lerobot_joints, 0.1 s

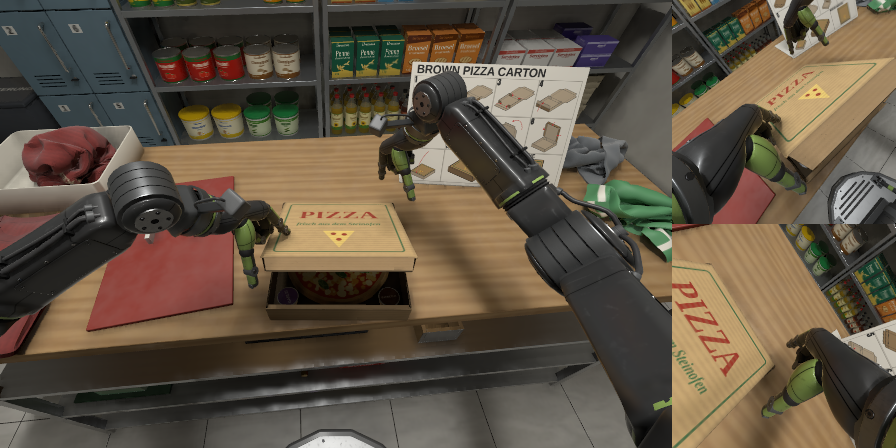R joints 67 18 -48 66 50 -87 8, 611 -130 124, -24 -11 -96, 88 40 -27, 71, tips 15 -12 123, 15 104 124, 6 43 74, -10 40 66, -21 39 60. L joints 48 50 -48 126 62 -76 50, 412 111 144, -19 -28 -94, -94 33 9, 73, tips 15 12 123, 15 -107 123, 6 -44 74, -10 -40 66, -22 -39 59. Torso joints 430. Base. Head 0 49. Camera 102 0 576, 66 0 -75, 0 -100 0
{"right_j1.pos": 66.5, "right_j2.pos": 17.9, "right_j3.pos": -47.8, "right_j4.pos": 65.6, "right_j5.pos": 50.4, "right_j6.pos": -87.5, "right_j7.pos": 7.8, "right_grip.pos": 74, "right_thumb_x.pos": 14.8, "right_thumb_y.pos": -12.0, "right_thumb_z.pos": 123.1, "right_index_x.pos": 15.1, "right_index_y.pos": 104.3, "right_index_z.pos": 124.2, "right_middle_x.pos": 6.4, "right_middle_y.pos": 43.4, "right_middle_z.pos": 74.3, "right_ring_x.pos": -9.8, "right_ring_y.pos": 40.4, "right_ring_z.pos": 65.8, "right_little_x.pos": -21.1, "right_little_y.pos": 39.0, "right_little_z.pos": 59.6, "left_j1.pos": 48.2, "left_j2.pos": 49.6, "left_j3.pos": -47.6, "left_j4.pos": 125.9, "left_j5.pos": 62.1, "left_j6.pos": -76.1, "left_j7.pos": 50.3, "left_grip.pos": 76, "left_thumb_x.pos": 14.7, "left_thumb_y.pos": 12.5, "left_thumb_z.pos": 122.9, "left_index_x.pos": 15.0, "left_index_y.pos": -107.4, "left_index_z.pos": 122.9, "left_middle_x.pos": 6.3, "left_middle_y.pos": -43.6, "left_middle_z.pos": 74.2, "left_ring_x.pos": -9.8, "left_ring_y.pos": -39.9, "left_ring_z.pos": 66.0, "left_little_x.pos": -21.7, "left_little_y.pos": -39.1, "left_little_z.pos": 59.1, "t1.pos": 430.1, "forward.pos": 0.0, "left.pos": 0.0, "turn_left.pos": 0.0, "pan.pos": -0.1, "tilt.pos": 48.7}

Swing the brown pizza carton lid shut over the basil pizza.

{"right_j1.pos": 67.3, "right_j2.pos": 11.5, "right_j3.pos": -49.7, "right_j4.pos": 60.7, "right_j5.pos": 48.3, "right_j6.pos": -87.0, "right_j7.pos": 10.2, "right_grip.pos": 74, "right_thumb_x.pos": 14.8, "right_thumb_y.pos": -12.0, "right_thumb_z.pos": 123.1, "right_index_x.pos": 14.9, "right_index_y.pos": 105.1, "right_index_z.pos": 124.0, "right_middle_x.pos": 6.4, "right_middle_y.pos": 43.4, "right_middle_z.pos": 74.4, "right_ring_x.pos": -9.8, "right_ring_y.pos": 40.3, "right_ring_z.pos": 64.9, "right_little_x.pos": -20.8, "right_little_y.pos": 38.9, "right_little_z.pos": 59.7, "left_j1.pos": 48.1, "left_j2.pos": 47.5, "left_j3.pos": -52.1, "left_j4.pos": 127.6, "left_j5.pos": 55.6, "left_j6.pos": -80.4, "left_j7.pos": 52.0, "left_grip.pos": 76, "left_thumb_x.pos": 14.8, "left_thumb_y.pos": 12.4, "left_thumb_z.pos": 122.9, "left_index_x.pos": 15.0, "left_index_y.pos": -110.2, "left_index_z.pos": 120.6, "left_middle_x.pos": 6.3, "left_middle_y.pos": -43.6, "left_middle_z.pos": 73.7, "left_ring_x.pos": -9.8, "left_ring_y.pos": -40.0, "left_ring_z.pos": 65.3, "left_little_x.pos": -21.5, "left_little_y.pos": -39.1, "left_little_z.pos": 59.1, "t1.pos": 430.0, "forward.pos": 0.0, "left.pos": 0.1, "turn_left.pos": 0.0, "pan.pos": 0.0, "tilt.pos": 48.6}
